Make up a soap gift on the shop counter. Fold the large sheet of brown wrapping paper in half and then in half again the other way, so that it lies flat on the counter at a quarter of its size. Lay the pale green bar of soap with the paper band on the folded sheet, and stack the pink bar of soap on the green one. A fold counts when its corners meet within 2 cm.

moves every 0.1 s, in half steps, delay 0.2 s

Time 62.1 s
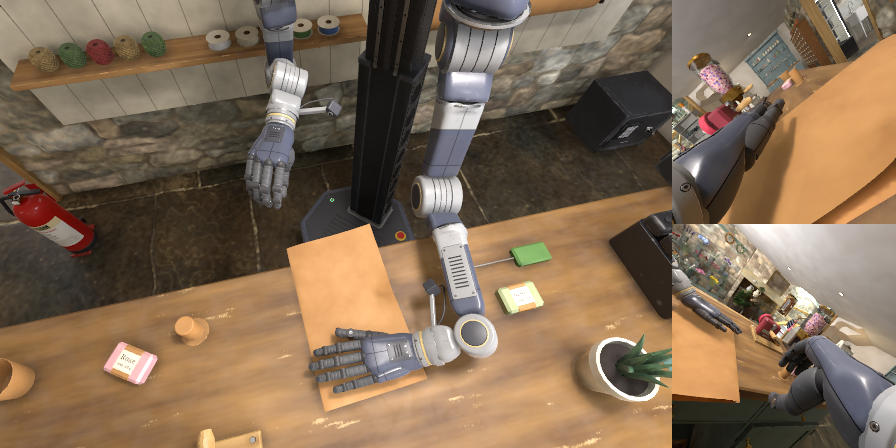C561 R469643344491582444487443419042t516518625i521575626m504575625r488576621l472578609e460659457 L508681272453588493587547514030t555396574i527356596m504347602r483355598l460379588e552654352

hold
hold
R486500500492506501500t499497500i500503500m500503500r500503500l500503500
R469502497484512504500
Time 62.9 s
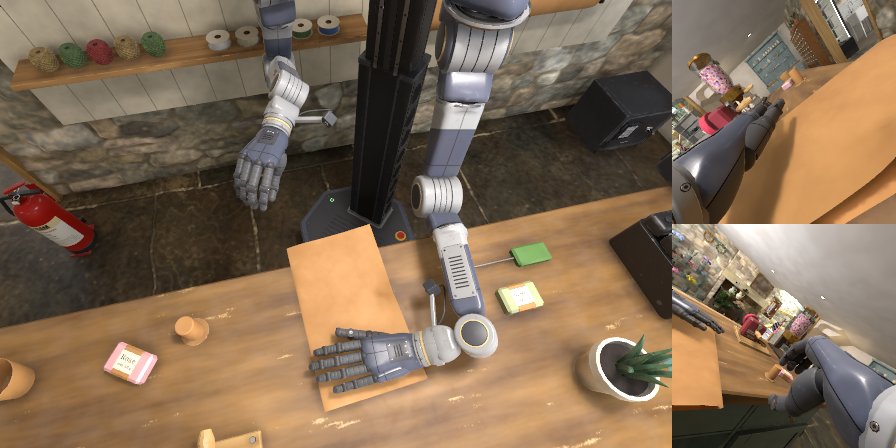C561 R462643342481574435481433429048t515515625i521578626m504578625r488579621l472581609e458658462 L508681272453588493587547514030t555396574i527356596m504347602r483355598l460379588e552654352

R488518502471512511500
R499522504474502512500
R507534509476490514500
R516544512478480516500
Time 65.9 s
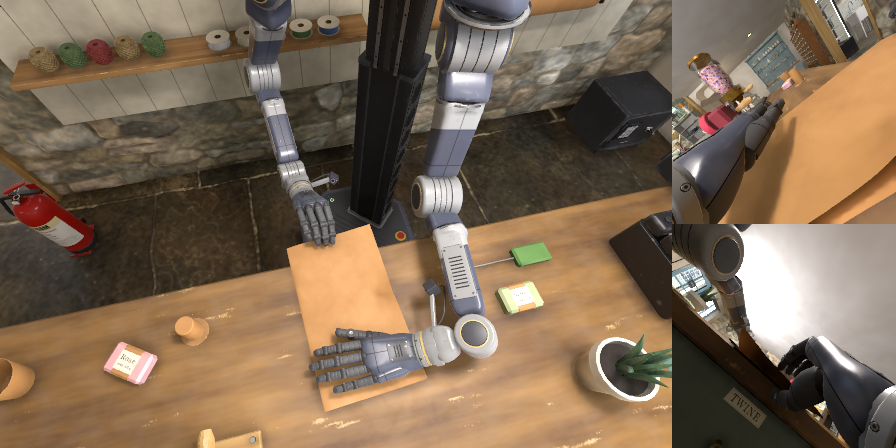C561 R493675334526535410526408472027t515526625i521568626m504569625r488570621l472572609e446657456 L508681272453588493587547514030t555396574i527356596m504347602r483355598l460379588e552654352

Rt500505500i500494500m500495500r500495500l501495500e508502499
R500500502i500494500m500495500r500495500l501494500
Rt500504500i500493500m500495500r500495500l500495500
Rt500505500i500493500m500495500r500495500l500495500
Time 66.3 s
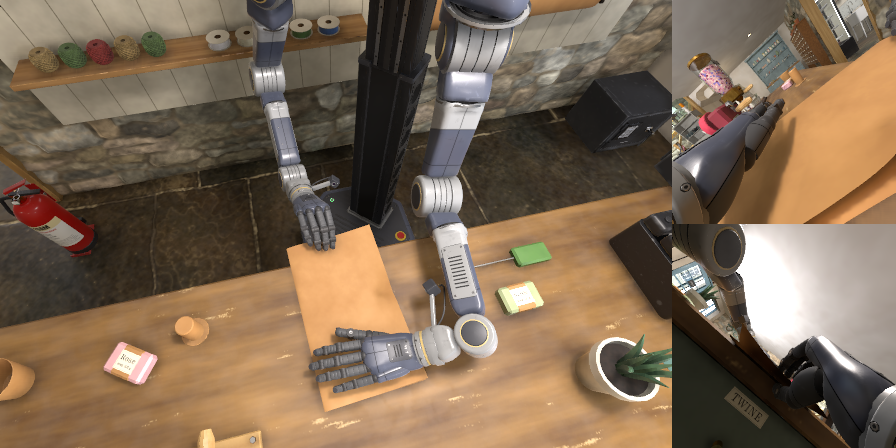C561 R493676333526535410526408472014t515533625i521560626m504563625r488563622l472565609e450658455 L508681273453588493587547514030t555396574i527356596m504347602r483355598l460379588e552654352

Rt500505500i500493500m500495500r500495500l500495500
Rt500505500i500493499m500495500r500495500l500495500
Rt500506500i500493498m500495500r500495500l500495500
Rt500507500m500495500r500495500l500495500
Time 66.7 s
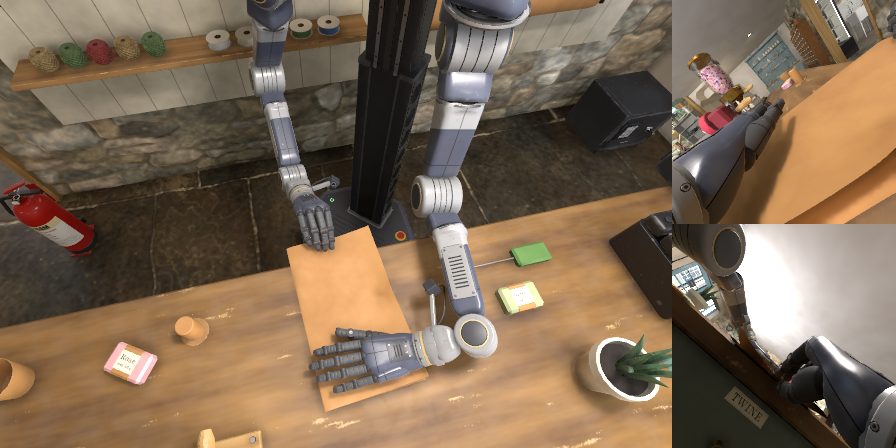C561 R493676333525535410526408472002t515538625i521553626m504557625r488557622l472558609e450658455 L508681273453588493587547514030t555396574i527356596m504347602r483355598l460379588e552654352

Rt500508499i499497499m500494500r500495500l500495500
Rt500503498m500494499r500495500l500494500
Rt501508497i499494498m500498499r500495500
Rt502515495i499491497m501498498
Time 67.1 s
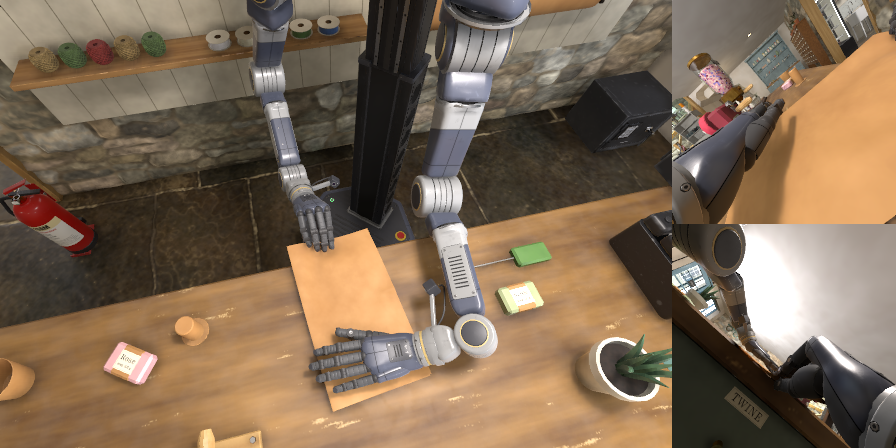C561 R493676333525535410526408472000t514539626i521551626m504551626r488551622l472552609e450658455 L508681273453588493587547514030t555396574i527356596m504347602r483355598l460379588e552654352

Rt503522492i499488495m501497497
Rt503523492
hold
hold
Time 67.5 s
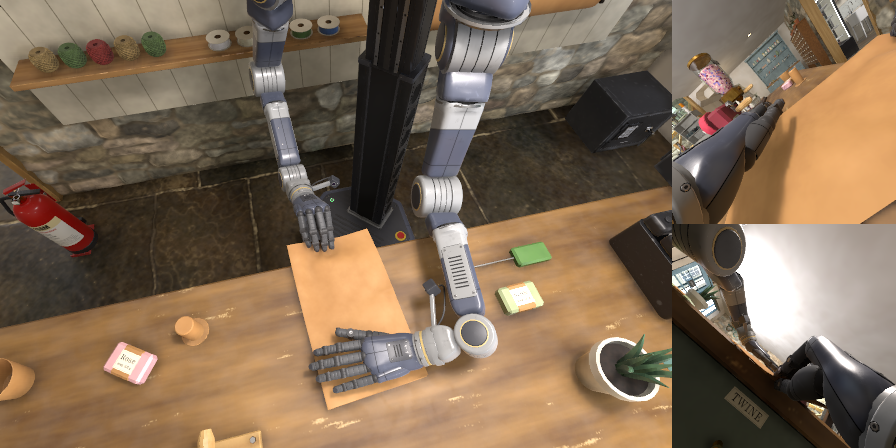C561 R493676333525535410526408472000t515540625i523550626m504550625r488547622l472549609e450658455 L508681273453588493587547514030t555396574i527356596m504347602r483355598l460379588e552654352

R501498504
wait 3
R495498523500502498500 L496496527500496500500
R493500544499504496500 L491494556500490500500
R488500563499506496500 L484490581500486500500
